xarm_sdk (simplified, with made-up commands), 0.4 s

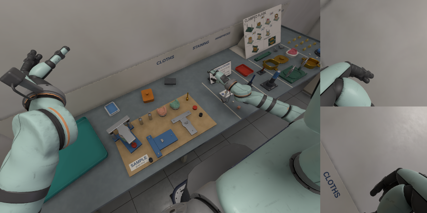R 503 -304 218, 84 -7 -54, 54 25 81, 22, tips 13 15 104, 13 63 105, 5 37 62. L 459 314 644, 75 -64 17, -66 -73 19, 81, tips 13 10 103, 18 -89 104, 3 -89 105. Base. Camera 63 234 827, 54 -24 -80, -50 -86 -8
right.set_servo_cartesian([503.1, -304.3, 218.0, 123.6, 14.2, 94.3])
right.set_gripper_position(236)
right.move_thumb(12.8, 15.0, 104.4)
right.move_index(12.8, 63.3, 105.2)
right.move_middle(5.3, 36.7, 62.4)
left.set_servo_cartesian([459.3, 313.6, 643.6, 47.7, -75.1, 91.0])
left.set_gripper_position(850)
left.move_thumb(12.7, 10.3, 103.3)
left.move_index(17.8, -89.0, 104.3)
left.move_middle(3.4, -89.5, 105.3)
base.move(0.0, 0.0, 0.0)

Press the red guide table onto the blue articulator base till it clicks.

right.set_servo_cartesian([480.7, -250.1, 107.3, 147.7, -37.8, 73.9])
right.set_gripper_position(241)
right.move_thumb(12.9, 14.9, 104.4)
right.move_index(12.7, 63.4, 105.2)
right.move_middle(5.3, 36.7, 62.3)
left.set_servo_cartesian([459.3, 314.0, 643.3, 47.9, -75.1, 90.8])
base.move(0.2, 0.1, 0.0)
